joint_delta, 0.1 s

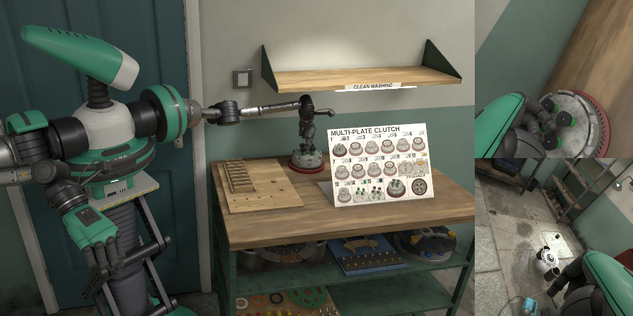R joints 112 71 -98 124 69 -63 48, 485 -202 278, 13 2 -99, 97 21 13, 5, tips 15 32 125, 16 61 126, 7 43 74, -10 40 66, -21 39 59. L joints -25 70 53 53 39 -86 64, 166 841 121, 9 -19 -98, 45 -87 21, 26, tips 15 -19 124, 15 -75 125, 6 -44 74, -10 -40 66, -22 -39 60. Torso joints 315. Base. Camera 1076 -389 801, -67 59 -44, 66 75 0

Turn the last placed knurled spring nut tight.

R500499500499500500500501t500500500i501500500m500500500r500500500l500500500 L521512460468515522499499t500500500i500500500m500500499r500500500l500500500
